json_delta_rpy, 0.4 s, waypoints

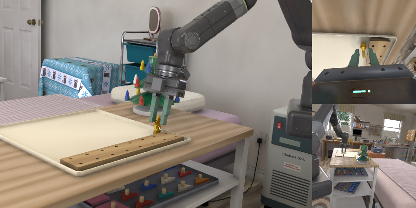R 520 458 850, 7 24 -97, -96 29 0, 26. Base. Camera 192 1570 1158, 28 -93 -22, -95 -30 6

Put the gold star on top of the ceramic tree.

{"arm": {"position": {"x": 0.0, "y": 0.0, "z": -6.0}, "rotation": {"roll": -0.1, "pitch": -0.1, "yaw": 0.5}, "grip": 0.06}, "base": {"forward": 0.3, "left": -0.2, "turn_left": 0.0}}
